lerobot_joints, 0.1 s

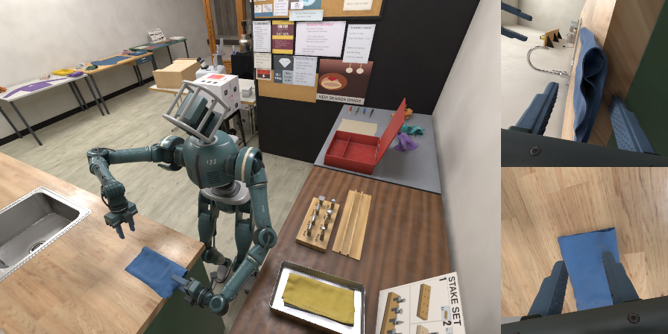R joints 109 48 -99 111 95 -87 -20, 454 -195 214, 17 -2 -99, -98 13 -17, 40. L joints 47 25 -55 54 141 -76 -12, 516 52 66, -13 -99 -5, 1 5 -100, 58. Torso joints 417. Base. Camera 847 563 1005, -73 -32 -61, -35 93 -7
{"right_j1.pos": 109.1, "right_j2.pos": 47.9, "right_j3.pos": -99.1, "right_j4.pos": 110.8, "right_j5.pos": 94.7, "right_j6.pos": -87.0, "right_j7.pos": -20.3, "right_grip.pos": 36, "left_j1.pos": 46.5, "left_j2.pos": 25.4, "left_j3.pos": -54.6, "left_j4.pos": 54.3, "left_j5.pos": 141.5, "left_j6.pos": -76.4, "left_j7.pos": -12.2, "left_grip.pos": 53, "t1.pos": 416.6, "forward.pos": 0.0, "left.pos": 0.0, "turn_left.pos": 0.0}

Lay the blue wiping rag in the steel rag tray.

{"right_j1.pos": 109.1, "right_j2.pos": 47.9, "right_j3.pos": -99.1, "right_j4.pos": 110.9, "right_j5.pos": 94.7, "right_j6.pos": -87.0, "right_j7.pos": -20.3, "right_grip.pos": 36, "left_j1.pos": 46.5, "left_j2.pos": 25.4, "left_j3.pos": -54.6, "left_j4.pos": 54.4, "left_j5.pos": 141.5, "left_j6.pos": -76.3, "left_j7.pos": -12.2, "left_grip.pos": 18, "t1.pos": 416.6, "forward.pos": 0.0, "left.pos": 0.0, "turn_left.pos": 0.0}
